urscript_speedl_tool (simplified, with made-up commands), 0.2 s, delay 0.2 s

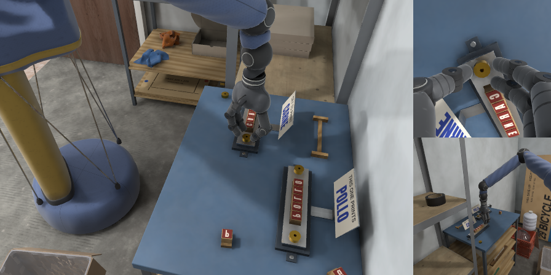R 115 699 735, -1 100 1, -76 -1 66, 27, tips 0 -26 176, 15 23 178, -15 24 178. Base. Camera 761, -1 70 71, 100 1 0

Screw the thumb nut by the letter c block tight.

speedl(in_tool([-0.008, 0.003, 0.001, -0.01, 0.00, -1.88]), a=5)
rq_move(210)
set_thumb([0.000, 0.000, 0.000])
set_index([0.000, 0.000, 0.000])
set_middle([0.000, 0.000, 0.000])
set_base([0.000, 0.000, 0.00])
